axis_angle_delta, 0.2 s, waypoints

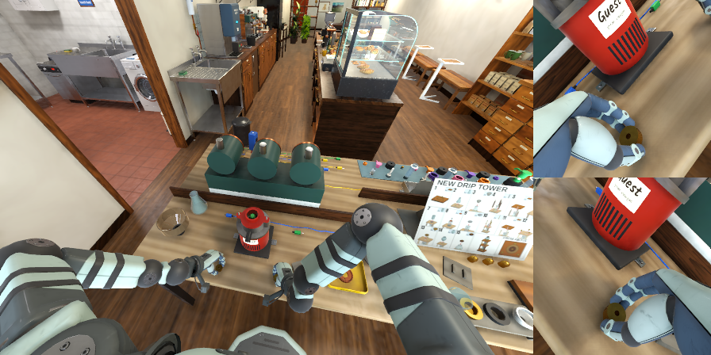R 349 16 815, -4 20 -98, 98 21 0, 19, tips 13 23 104, 20 54 105, 6 56 105, -8 34 53. L 347 243 815, -5 -20 -98, -98 22 1, 22, tips 12 -21 105, 20 -54 106, 5 -56 106, -8 -34 55. Base. Head 10 45. Camera 134 16 1563, 70 12 -71, 17 -98 0

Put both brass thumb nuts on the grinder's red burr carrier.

right position: 0.0 0.0 0.0; gripper: 0.4; thumb: 0.1 1.3 -0.4; index: -0.1 -0.6 -0.2; middle: -0.1 -0.7 -0.3; ring: 0.0 0.0 -0.2
left position: 0.0 0.0 0.0; gripper: 0.5; thumb: 0.1 -1.3 -0.4; index: -0.1 0.4 -0.2; middle: 0.0 0.6 -0.3; ring: 0.0 0.0 -0.3
base: 0.0 0.0 0.0
